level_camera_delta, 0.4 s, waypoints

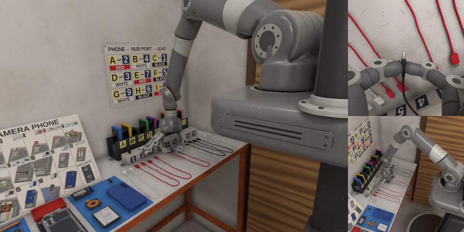R -33 446 950, -3 99 -12, -98 -5 -21, 2, tips 0 -17 157, 30 125 157, 0 8 159, -30 125 156. Base. Camera 1267, -1 27 96, 100 4 0

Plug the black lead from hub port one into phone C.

R532491454538479529498t500509495i500500499m500484490r500500500 B500500500
